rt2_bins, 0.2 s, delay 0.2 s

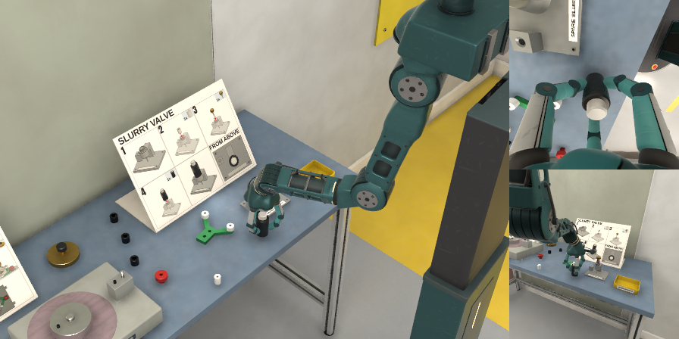R 451 53 40, 0 0 -100, -90 44 0, 30, tips 0 -21 151, 22 13 152, -20 11 152. Base. Camera -454 1200 1497, 48 -59 -65, -78 -63 0

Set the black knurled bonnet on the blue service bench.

0 128 127 127 128 128 128 230 128 128 128 128 128 128 128 128 128 128 128 128
